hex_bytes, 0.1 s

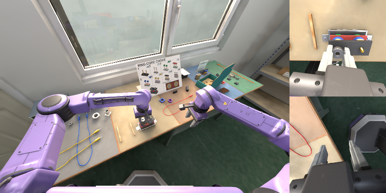R 268 511 283, 0 100 0, 18 0 -98, 51. L -12 550 310, 0 100 0, 97 0 24, 24. Base. Head 0 47. Camera 1394, 0 73 68, 100 0 0

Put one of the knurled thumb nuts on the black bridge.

80080080080080080075D80180181D7FD7F3801FFF800800800800800
